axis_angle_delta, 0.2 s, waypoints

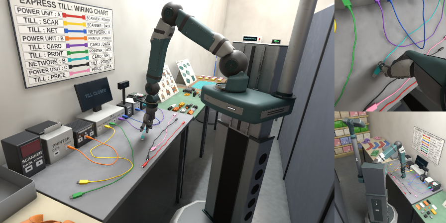R 299 -296 841, 33 50 -80, -45 -66 -60, 0, tips 53 55 112, 20 45 119, 5 37 70. Base. Camera 757 590 1343, -51 -78 -36, -85 53 5

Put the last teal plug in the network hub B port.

position: 1.0 0.7 -1.8; rotation: -0.01 0.00 1.00 1.5; thumb: 0.0 0.0 0.0; index: 0.0 0.0 0.0; middle: -0.1 0.0 0.1
base: 0.0 0.0 -0.1
